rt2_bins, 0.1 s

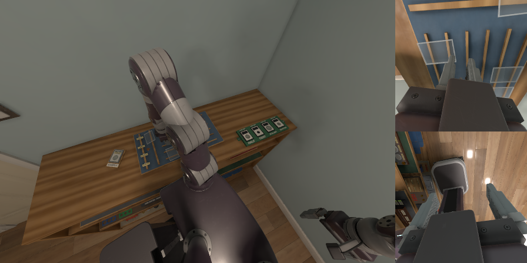R 303 -174 192, 0 0 -100, 0 -100 0, 94. L 26 467 78, 1 0 -100, 36 93 1, 24. Base. Head 59 56. Camera -23 62 734, 29 47 -83, 85 -52 0

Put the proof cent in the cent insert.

0 128 128 128 128 128 128 0 111 136 125 127 128 142 190 128 128 128 128 128
